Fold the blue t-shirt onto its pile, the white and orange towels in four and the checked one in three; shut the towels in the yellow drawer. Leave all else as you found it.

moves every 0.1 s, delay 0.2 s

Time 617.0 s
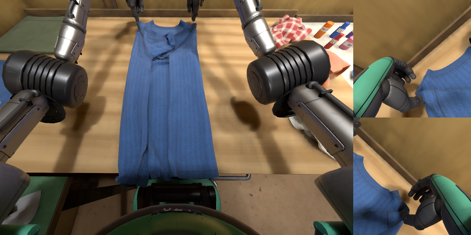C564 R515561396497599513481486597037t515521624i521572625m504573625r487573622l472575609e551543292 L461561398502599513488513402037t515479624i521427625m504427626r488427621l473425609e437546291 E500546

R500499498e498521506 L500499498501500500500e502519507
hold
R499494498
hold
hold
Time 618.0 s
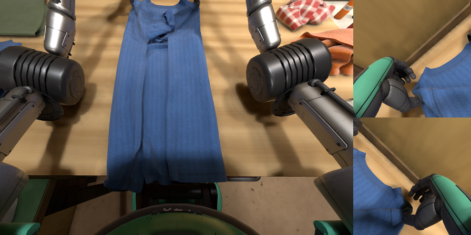C567 R515553391497599514481486597037t515521624i521572625m504573625r487573622l472575609e550546291 L461553393502599514488515402037t515479624i521427625m504427626r488427621l473425609e437548290 E500546

Le480485499
L500501500e482484499
Le484482499
Le485481498
Le487480498
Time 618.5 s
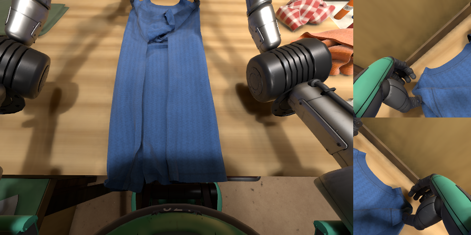C567 R515553391497599514481486597037t515521624i521572625m504573625r487573622l472575609e550545291 L461553393501599515488515402037t515479624i521427625m504427626r488427621l473425609e426540290 E500546

R500500500 L499500499e488479498
Le490479498
Le492479498
L500500500e495478499
Le496478498
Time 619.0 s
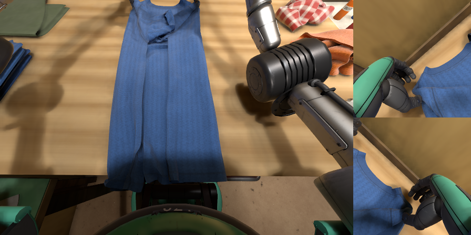C567 R515553392497599514481486597037t515521624i521572625m504573625r487573622l472575609e550545291 L461553393502599515488515402037t515479624i521427625m504427626r488427621l473425609e419529289 E500546

L500500499e497478497
Le499481498
hold
L500500500499500500500
hold
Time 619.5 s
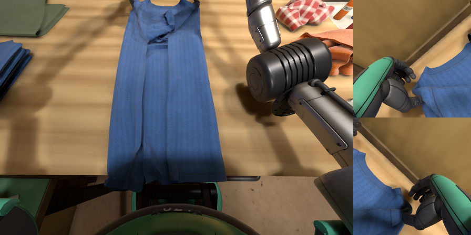C567 R515553392497599514481485597037t515521624i521572625m504573625r487573622l472575609e550545291 L461553393502599515488515402037t515479624i521427625m504427626r488427621l473425609e417518287 E500546

hold
hold
Re505499501
R500499500e513495502
Re519491503
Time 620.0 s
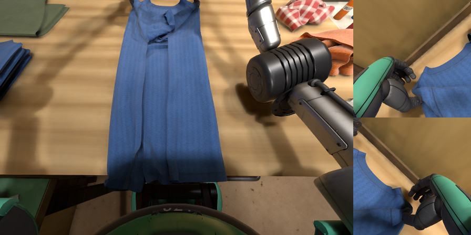C567 R515553392497599514481486597037t515521624i521572625m504573625r487573622l472575609e550545291 L461553393502599514488514402037t515479624i521427625m504427626r488427621l473425609e417518287 E500546

R501499500e521488502
Re520486502
Re519484501
Re518483501
R501499500e516482500
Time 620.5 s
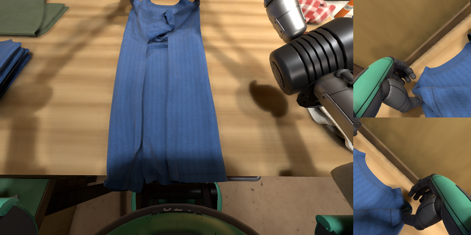C567 R514553391498599514481486597037t515521624i521572625m504573625r487573622l472575609e559540292 L461553393502599514488514402037t515479624i521427625m504427626r488427621l473425609e417517287 E500546

Re513482499
Re512480499
Re511478498
Re509479498
R500498500e506479497
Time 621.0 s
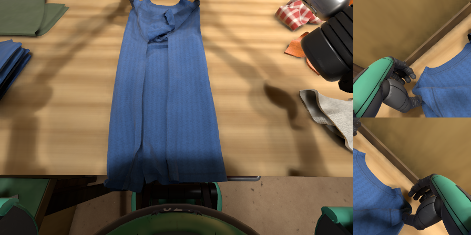C567 R515553391498599514481486597037t515521624i521572625m504573625r487573622l472575609e567530293 L461553393502599514488514402037t515479624i521427625m504427626r488427621l473425609e417517287 E500546

Re504479497
R500498500501500501500e504476497
Re502479498
hold
hold
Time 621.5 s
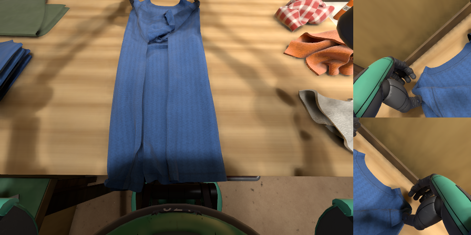C567 R515553392497599515481485597037t515521624i521572625m504573625r487573622l472575609e570518292 L461553393502599514488514402037t515479624i521427625m504427626r488427621l473425609e417518287 E500546

hold
R500501500498500499500i500501500m500501500r500501500l500501500 L500501500499500500500
R500503501496500499500 L500503501497500500500
R500506504493500499500 L500506504493500501500
R500508506491500498500 L501507506491500501500
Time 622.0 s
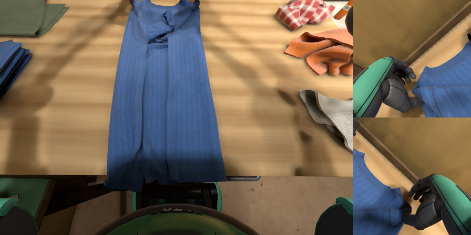C567 R515553392498599513481487597037t515521624i521573625m504573625r487573622l472575609e569516291 L461554393502599513488513402037t515479624i521427625m504427626r488427621l473425609e418518288 E500546

R500509505491500498500 L501507506491500501500
R499508505492500498500 L500507505492500501500
R499508503494500499500 L501507503493500501500
R499508500 L501507501
R501508500499500500500 L500507500
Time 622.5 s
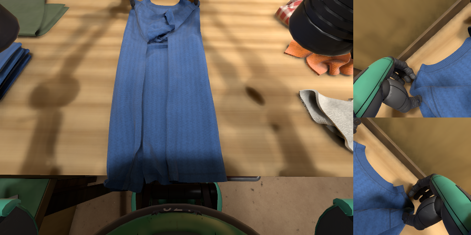C567 R514558394500600497480503598038t515521624i521573625m504574625r487574622l472576609e552518293 L461558395500600497487497401037t515479624i521427625m504427626r488427621l473425609e431519292 E500546

R502507500 L500507500
R500507500 L500507500
R500506500 L500506500
R500505500 L500506500t500501500
R500505500 L499507500
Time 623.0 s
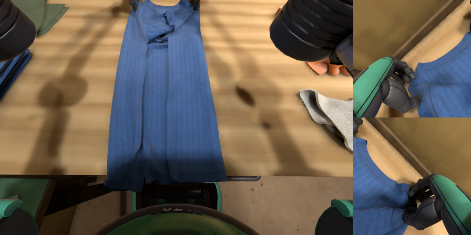C567 R515562394500600495480505598038t515521624i521573625m504574625r487574622l472576609e546520293 L461562396500600496487496401037t515479624i521427625m504427626r488427621l473425609e435520292 E500546

R500505501 L499507500
Rt501498500
Lt501501500i500499501m500499500
Rt501497501
hold
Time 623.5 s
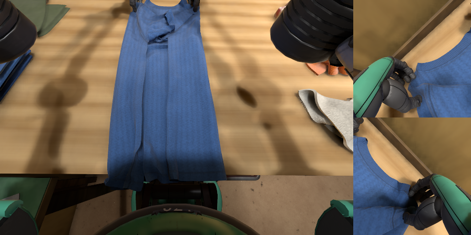C567 R515563394500600496480504598036t515522624i521573625m504574625r487574622l472576609e547521293 L461562396500600497488497401038t515479624i521427625m504427626r488427621l473425609e435521293 E500546

Rt501496501
hold
Rt501495501
Rt501497501m500499500r500499500l500498500 Li500501500m500502500r500501500
R500505501t501502500i500499500r500495500l500495500 Lt500497500i500502500r500505500l500505500
R500506501t501509498i500496499m500497499 L499507499t501491499i500505499m500503499r500506500l500506500
R500506501t502517496i500491499m500495499r500495500l500496500 Lt501482496i500510498m500504498r500505500l500506500
R500506501t503525492i499487497m500492498 L499507499t502474493i499515497m500507498r500503500
Rt503529490i499485497m500491498r500498500l500498500 L499507499t503473491i499515496m500508498r500503500l500503500
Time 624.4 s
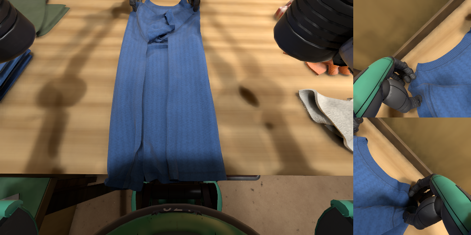C567 R515563394500600495480505598034t515524624i521572625m504573625r487570622l472572609e548521293 L461562396500600497488497401035t515478624i521428625m504428625r488430621l473428609e434521293 E500546

R501505501i499488497m500491498r500497500l500497500 Lt502481493i499511497m500507499r500504500l500503500
Rt501511496i500491498m500494499r500496500l500495500 L499504499t501489496i500508498m500506499r500505500l500505500
R500503499t501506498i500492498r500495500l500495500 L499504498t501493498i500507499m500504500r500504500
R500503499t500505499i500492498m500496500r500495500l500495500 Lr500504500l500504500
Rt500504499 L499505499t501494498m500503500r500504500l500504500
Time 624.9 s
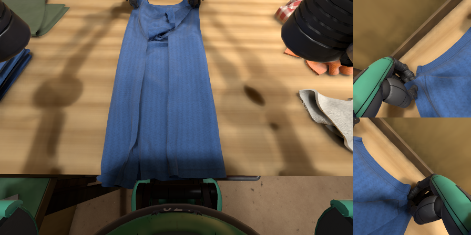C567 R515563393500600496480504598001t517547618i520562623m504563623r488565622l472567609e552521293 L461562395500600496488496401003t516457619i520440623m504437623r488436621l473434609e432521292 E500546

R500503499i500492498r500497500l500497500 Lm500504499
R500504499t500505499i500491498m500496499r500498500 L499505498i500507498r500503500l500503500
R501504499t501510496i500488496m500495498 Lt501488495i500510497m500505498
R501504498t501512495m500494498r500499500l500499500 L499505498t501487495i500511497
Rt501516492i499485495m501493498r500498500l500498500 Lt502480491i499515495m501507498
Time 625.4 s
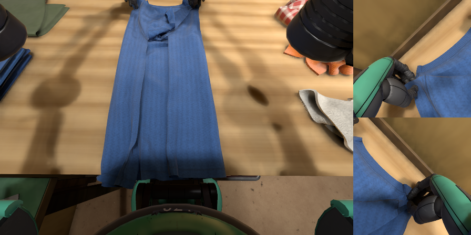C567 R515563393500600496480504598000t517546619i521561624m504561624r488560622l472562609e554521293 L461562394500600496488497401003t517458620i521441624m504439624r488442621l473440609e431521292 E500546

R500504499t501517492i499484494 L500506498t502479490m501507498r500501500l500501500
R500504499t502518491i499483494m501493498r500498500 Lt502479489i499517494m501508497r500502500l500502500
R501504499i500482494l500498500 L499506498t503478489m500508497
R501504499t502518490m500492497r500498500 Lm500509497l500502500
Rt502518491l500498500 Li500518493r500501500
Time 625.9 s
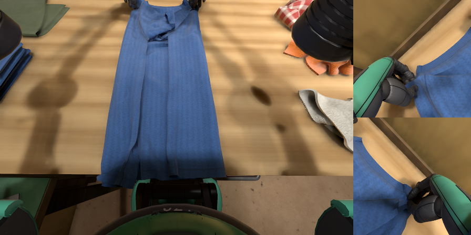C567 R515563392500600496480504598000t517547619i520562625m504559624r488557622l472559609e556521294 L461562394500600497488497401001t516457621i520441624m504440624r488444621l473441609e430521292 E500546

Rt501518491r500498500 Lt502479489r500502500l500502500
hold
Rt501520490i499481493m500492497l500499500 Lt502476488i499518493m500509496
Rt501520489i499480492
Rr500499500 Li498518493
Rt501521489m501491497l500499500 Lm501510496r500501500l500501500
Lt502475487i497519492
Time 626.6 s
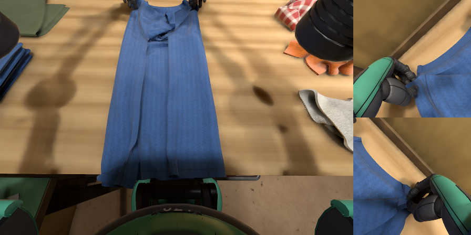C567 R515563392500600496480504598000t518548620i522561626m504558624r488555622l472557609e557520294 L461562393500600497488497401001t517457621i523442625m504441625r488446621l473445609e429521292 E500546

Ri497479492r500499500
Rm500492496l501499500
Rt501521488r500499500
hold
Rt502522488i500478491l500499500
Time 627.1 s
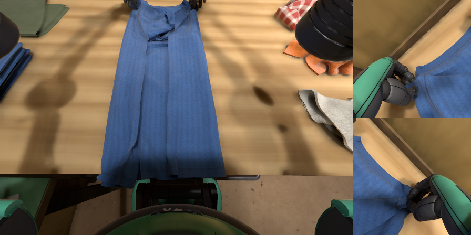C567 R515563392500600496480504598000t518548620i521562626m504556625r488553622l472556609e557520294 L461562393500600497487497401000t516457621i519442625m504442625r488447621l473445609e429521292 E500546

hold
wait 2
Rm501493497r500499500
R499505500 L498506500
R499502499 L498504499
R499498496500500500500 L499500497e494495497
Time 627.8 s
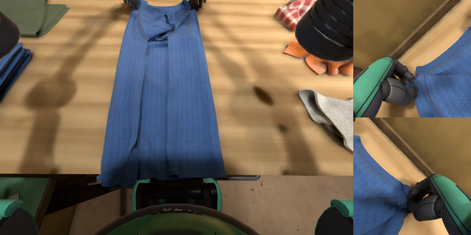C567 R515563392500600496480504598000t519548621i522561626m504555624r488553622l473554609e557520294 L461562393500600497487497401000t516457621i518442625m504442625r488447621l473445609e429521292 E500546

R499492493501500500500 L499494493501500500500i501520492
R500486491502501500500m500493497e519489497 L499488490502500500500
R499482488503500500500e520488496 L500483488502500500500r500501500
R499481486502500501500t501522488l500499500e519488495 L501481487502500500500t504474487l500501500
R500482486502500501500i497477491 L501483486502501500500m501510496
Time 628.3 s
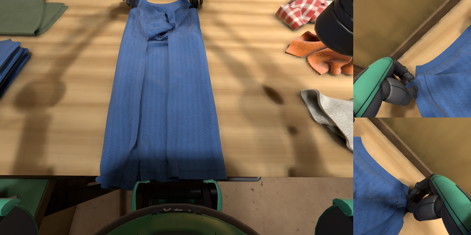C567 R515559389500600498481502598000t519548621i522562626m504553624r488552622l473554609e563517292 L461559390500600498487498401000t515457621i517442625m504442625r488447621l473445609e423518289 E500546

R501483486502501500500 L500484485502501500500
R500484485502501500500t501522487r500499500 L500484484i503521492
R500484484t502523487m501495497 L500484484502500499500
R501484484501500501500 L500484484502501499500
R500484484502500501500 L500485484502501499500t504473486r500501500l500501500
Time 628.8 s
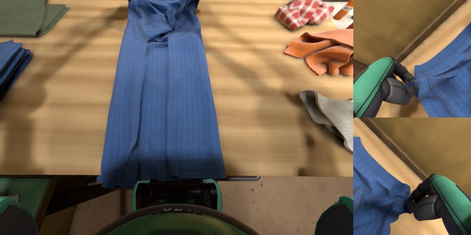C567 R515550382500600503482497598000t517548621i516561626m504552623r488552622l473553609e573512290 L461550383500600502487502401000t515457622i516441625m504442625r488448621l473446609e414514285 E500546

R500484484502501500500 L500484484
R500484484502501500500 L500484484501501500500
R500484484 L500484483502501500500m500510496
R500485484501500501500e509490494 L501484484i504521491
R500486485502501500500 L500486486501501500500
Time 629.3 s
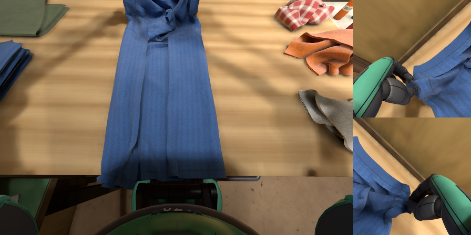C567 R515542373499600507483493598000t518548621i515561626m504552623r488551622l473553609e581508286 L461542375501600506486506401000t515457622i516442626m504442625r488449621l473447609e407511281 E500546

R501489488 L500489488501501500500i503522491m501511495
R500492492501500500500 L500492491r500501500
R500495495 L500495495t503472485
L500498498500500499500l500501500
hold
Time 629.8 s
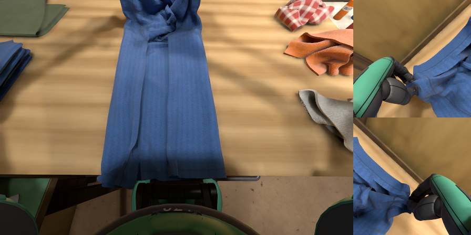C567 R515535367499600510484490598000t518548621i516561626m504552623r488551622l473553609e585505283 L461535368501600509484509402000t515457622i516442626m504443625r488449621l473447609e402509277 E500546

L500500500500500500500
hold
hold
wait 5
L500501499e500496499
R500500500 Le500494498
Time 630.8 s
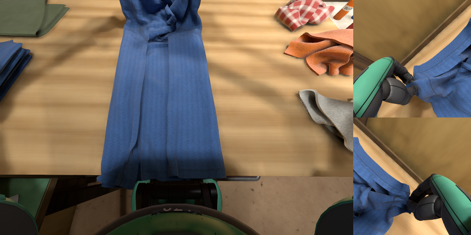C567 R515535366499600510483490598000t518548621i516561626m504552623r488551622l473553609e585505283 L461534367502600509484509402000t515457622i516442626m504443625r488450621l473448609e402509277 E500546

R500501500 L500500500
Re499492497 L500500500e501492497
Re499490496 Le501490497
Re499486495 Le501486495
Re499490497 Le502489496
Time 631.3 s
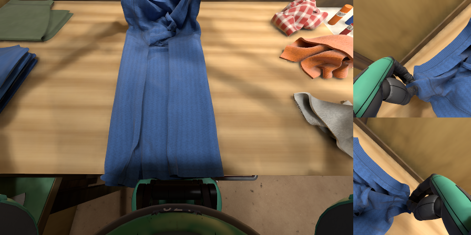C565 R515539368499600509483490598000t518548621i516561626m504552623r488551622l473553609e585508284 L461539369502600509484509402000t515457622i516442626m504443625r488450621l473448609e402512278 E500546

R500501501e498486495 Le502485495
Re497485495 L500502500e502484495
Re497487495 L500502499e502486495
Re497486495 Le503485495
Re496484495 Le504483495
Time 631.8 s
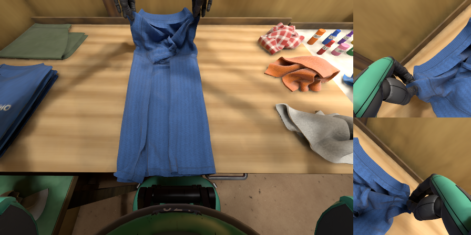C562 R515552374499600510484490598000t518548621i516561626m504552623r488551622l473553609e584512288 L462551375502600509484509402000t515457622i516442626m504443625r488450621l473448609e403516281 E500546

Re496485495 Le504484496
R501500500e496487496 L500501499e504486496
Re496487496 Le504486496
Re495487496 L500499499e504485496
R500500499e495487496 Le505486497
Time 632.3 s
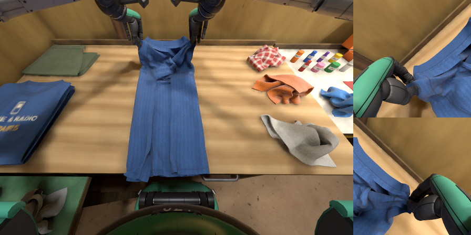C558 R516566381499600509484490598000t518548621i516561626m504552623r488551622l473553609e582519292 L462566382502600509484509402000t515457622i516442626m504443625r488450621l473448609e405522286 E500546

Re495487496 L500499500e505486497
Re495488496 L500499500e505487497
R500500499e494488496 Le505487497
Re493487496 Le506486497
Re494489497 L500499499e505488498
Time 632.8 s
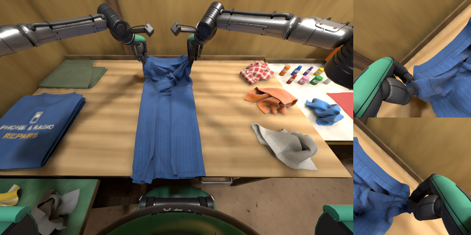C555 R516579386498600509484490598000t518548621i516561626m504552623r488551622l473553609e579525295 L462579388502600509484509402000t515457622i516442626m504443625r488450621l473448609e408527290 E500546

R500499500e496493498 Le503492498
Re498498499
hold
hold
hold
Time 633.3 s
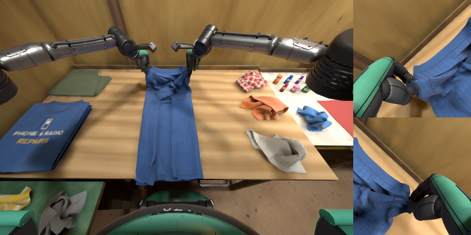C553 R516587390498600509484491598000t518548621i516561626m504552623r488551622l473553609e577529297 L462587391502600509484509402000t515457622i516442626m504443625r488450621l473448609e410530292 E500546

hold
hold
hold
R500497497502500500500 L500497498502500500500
R500495495504500501500 L500495495504500500500
R501491492506500501500 L500491491507500499500
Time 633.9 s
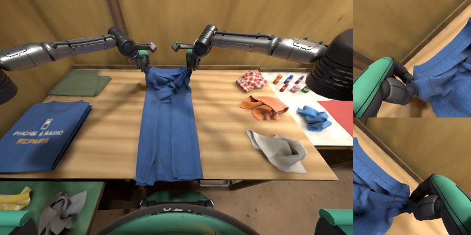C553 R516587390498600509484490598000t518548621i516561626m504552623r488551622l473553609e577529297 L462587391502600509484509402000t515457622i516442626m504443625r488450621l473448609e410530292 E500546

R501489489509500501500 L499488488509500498500
R500487486511499502500 L500487486511500498500
R500486484512499502500e522495489 L500487485512500498500
R500486484513500502500e520495489 L500486484513500498500
R500486484513500503500 L500486484513500497500
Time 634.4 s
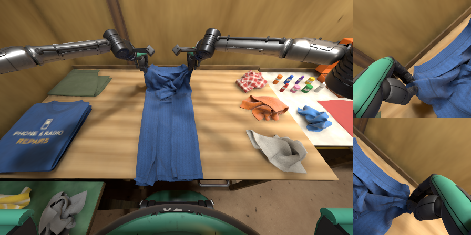C553 R516583385496597523484477596000t518549621i516561626m504552623r488551622l473553609e585527294 L462583387503597523485523404000t515457622i516442626m504443625r488450621l473448609e402529287 E500546

R500487484512499503500 L500487484513500498500
R501486485512499502500 L500487485513500498500
R501487485513499502500 L500487485513500498500
R500487485513499502500 L500487485512500498500
R500487486512499502500 L500487486512500498500
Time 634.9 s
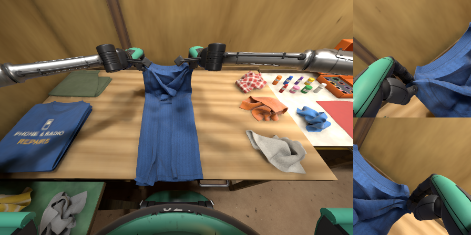C553 R516576378492589545484454588000t518549621i516561626m504552623r488551622l473553609e595528289 L462576380507589546486546412000t515457622i516442626m504443626r488450621l473448609e392533279 E500546

R500489488510500502500 L500489488510501498500
R500492492507500501500 L500492491507501499500
R500495495505500501500 L500495495505500499500
L500498497
L500499499
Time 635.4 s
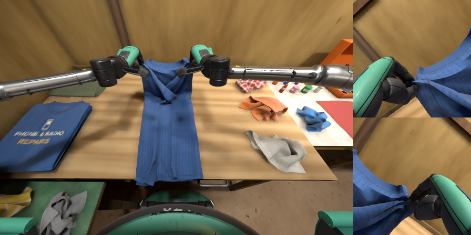C553 R516570372488578561485437577000t518549621i516561626m504552623r488551622l473553609e601532285 L462569374510578562487563423000t515457622i516442626m504443626r488450621l473448609e387537272 E500546

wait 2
R500499499
hold
R500500500 L499499501
R499500501 B499499500
R498500502 L498500502e500495501 B497498500
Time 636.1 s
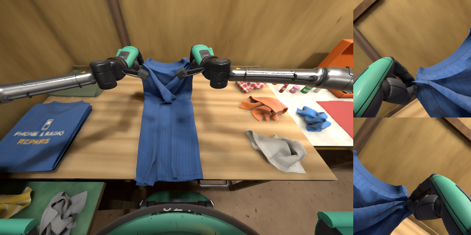C553 R516569372488577563486436575000t518549621i516561626m504552623r488551622l473553609e601532285 L462569373510577564488564424000t515457622i516442626m504443626r488450621l473448609e386538272 E500546

R498499503e496496503 L498500503e500496501 B496497500
R497498504 L497498503 B496497500
R496498505 L496498504 B495496500
R495501505 L495500506 B494495500
R495500506 L495500506 B493495500
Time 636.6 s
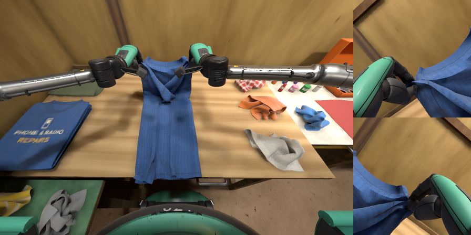C553 R514569373488576563486436575000t518549621i516561626m504552623r488551622l473553609e599531286 L460569375510576564488564424000t515457622i516442626m504443626r488450621l473448609e386536272 E500546

R495499507 L495499506 B492495500
R494499508 L493499508 B492494499
R493498508 L493499509 B491493499
R493499509 L493500509 B490492500
R493500510 L493500510 B489492500
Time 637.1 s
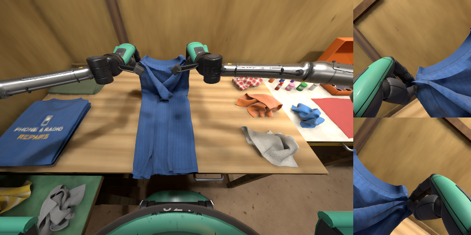C553 R512569377488577563486436575000t518549621i516561626m504552623r488551622l473553609e596532289 L457569379510577564488564424000t515457622i516442626m504443626r488450621l473448609e386536272 E500546

R492499510 L492499510 B489492500
R491499511 L491499510 B489491500
R490499512 L490499511 B488490500
R491499512e488497506 L491499512 B487490499
R491499512 L491499512 B487491499
